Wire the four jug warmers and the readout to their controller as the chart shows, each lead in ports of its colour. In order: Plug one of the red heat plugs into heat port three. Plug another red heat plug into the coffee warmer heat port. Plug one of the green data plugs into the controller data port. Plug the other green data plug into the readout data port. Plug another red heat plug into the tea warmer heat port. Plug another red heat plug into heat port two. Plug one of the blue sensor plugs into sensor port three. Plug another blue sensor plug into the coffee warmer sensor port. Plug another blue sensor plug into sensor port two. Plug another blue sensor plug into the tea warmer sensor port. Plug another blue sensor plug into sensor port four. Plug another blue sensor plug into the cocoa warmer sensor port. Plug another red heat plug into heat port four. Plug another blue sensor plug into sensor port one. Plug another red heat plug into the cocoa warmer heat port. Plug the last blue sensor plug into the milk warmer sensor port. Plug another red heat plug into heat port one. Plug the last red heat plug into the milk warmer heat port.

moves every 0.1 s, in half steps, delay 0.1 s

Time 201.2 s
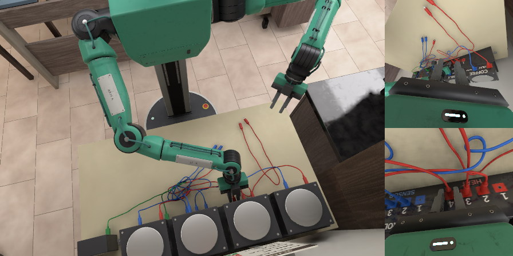C566 R530764284512586450598500522022e434701332 L570713362473586457584500446026e622662471

R492458527500494500504
R488458542500476500500
R486466554500458500500
R486474554500448500500e441488480
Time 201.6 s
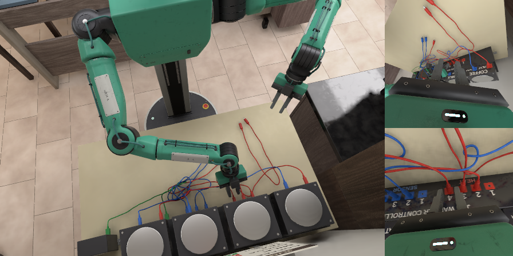C566 R529757290517586451594500533026e429699329 L570713362473586457584500446026e622662471

R488478553500446500500e445482481
R490478553502444500500e448480484
R490478553502444500500e452480485
R488474551500444500500e458478486
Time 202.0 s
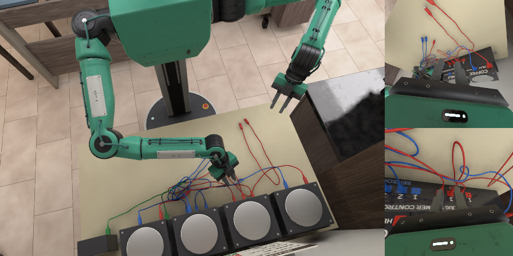C566 R526752302535586462573500568026e416696325 L570713362473586457584500446026e622662471

R488472551500444500500e462474487
R489472549500444500500
R489474549502446500500
R491480549502446500500
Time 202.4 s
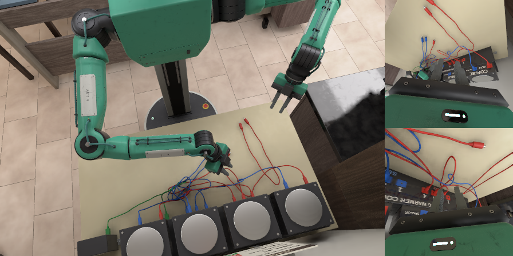C566 R524747312547586479540501592026e407690322 L570713362473586457584500446026e622662471

R491486547500446500500
R489494547500446500500
R490500545500448500500
R490506543500450500500
